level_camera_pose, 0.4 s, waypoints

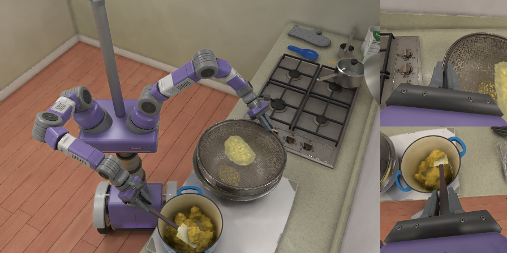R -164 1220 688, 54 81 -23, -39 0 -92, 25. L 382 1262 1130, 56 57 -60, -74 0 -68, 11. Camera 1462, 0 74 67, 100 0 0
R459805422554581477461500408025 L595815533556557440426500432011

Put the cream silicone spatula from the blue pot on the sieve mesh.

R461800426573563474466501406000 L595815533555557440426500433008
